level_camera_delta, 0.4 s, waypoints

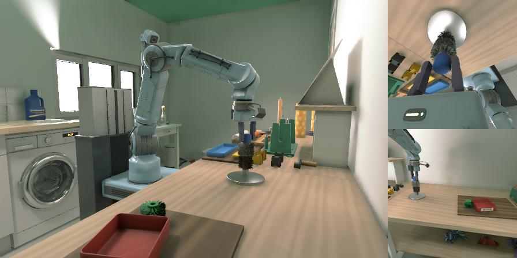R 162 120 774, 0 100 -1, -83 0 -56, 42. Camera 1091, 0 12 99, 100 0 0

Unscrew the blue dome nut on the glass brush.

R496500514500589500500
